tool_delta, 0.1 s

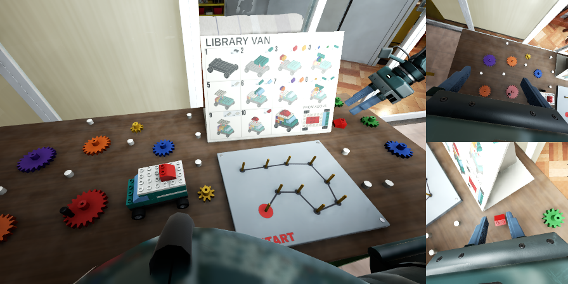R 451 317 469, -52 85 12, 23 0 97, 40. L -453 59 186, -10 83 55, 99 1 17, 110. Base. Head -10 46. Camera 399, 0 72 70, 100 0 0

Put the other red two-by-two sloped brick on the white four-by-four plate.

R490500515499499501500 L500500500 B500500500 E499500
